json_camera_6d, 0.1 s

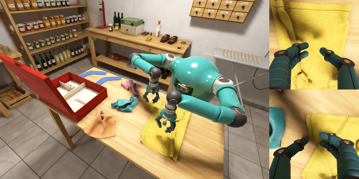R 119 81 929, -4 77 63, 100 2 3, 26, tips 0 -22 146, 12 21 147, -12 21 147. L 173 224 746, -6 79 61, -86 -35 37, 26, tips 0 22 146, 12 -21 147, -12 -21 146. Base. Camera 714, 5 -78 -63
{"right": {"position": [0.119, 0.081, 0.929], "rotation": [-0.013, -0.635, 0.772, 0.999, 0.020, 0.033], "gripper": 0.026, "thumb": [0.000, -0.022, 0.146], "index": [0.012, 0.021, 0.147], "middle": [-0.012, 0.021, 0.147]}, "left": {"position": [0.173, 0.224, 0.746], "rotation": [-0.505, 0.498, -0.705, -0.861, -0.350, 0.369], "gripper": 0.026, "thumb": [0.000, 0.022, 0.146], "index": [0.012, -0.021, 0.147], "middle": [-0.012, -0.021, 0.146]}, "base": [0.000, 0.000, 0.000]}

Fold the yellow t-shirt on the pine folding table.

{"right": {"position": [0.120, 0.084, 0.934], "rotation": [-0.021, -0.636, 0.772, 0.999, 0.014, 0.039], "gripper": 0.026, "thumb": [0.000, -0.022, 0.146], "index": [0.012, 0.021, 0.147], "middle": [-0.012, 0.022, 0.147]}, "left": {"position": [0.142, 0.227, 0.746], "rotation": [-0.503, 0.479, -0.719, -0.861, -0.347, 0.372], "gripper": 0.026, "thumb": [0.000, 0.022, 0.145], "index": [0.012, -0.021, 0.147], "middle": [-0.012, -0.021, 0.146]}, "base": [0.000, 0.000, 0.000]}
